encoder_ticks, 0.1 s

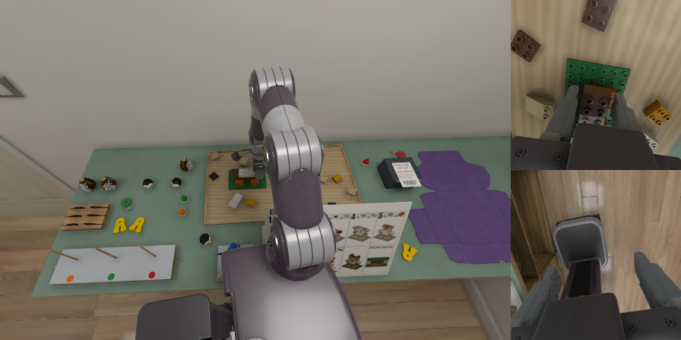R joints -5 -5 41 121 0 24 5, 306 -166 239, 0 0 -100, 0 -100 0, 94. L joints 92 49 23 93 0 14 -98, 47 575 71, 0 1 -100, -12 -99 -1, 44. Torso joints 805. Base. Head 81 57. Camera -49 71 868, 9 54 -84, 99 -16 0
1991,1989,2511,3420,2048,2321,2105,94,3094,2606,2310,3111,2044,2208,927,44,805,0,0,2048,2968,2695

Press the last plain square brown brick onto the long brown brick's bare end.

1992,1989,2511,3421,2049,2320,2103,94,3095,2604,2311,3112,2048,2206,921,44,805,0,0,2048,2967,2695
